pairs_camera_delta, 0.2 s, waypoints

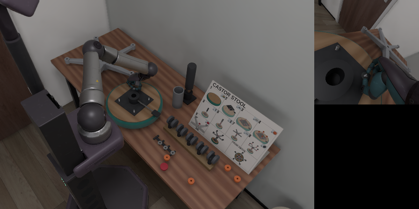R -141 -98 1687, -1 63 77, -86 -40 32, 9, tips 18 29 108, 18 62 108, 6 45 63, -10 43 56, -22 41 51. Base. Camera 1307, 1 -64 -77

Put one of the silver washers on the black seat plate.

grip=-1 thumb thumb_x=+1 thumb_y=-1 thumb_z=+0 index index_x=+0 index_y=+0 index_z=+0 middle middle_x=+0 middle_y=+0 middle_z=+0 ring ring_x=+0 ring_y=+0 ring_z=+0 little little_x=+0 little_y=+0 little_z=+0 | base forward=+0 left=+0 turn_left=+0.0
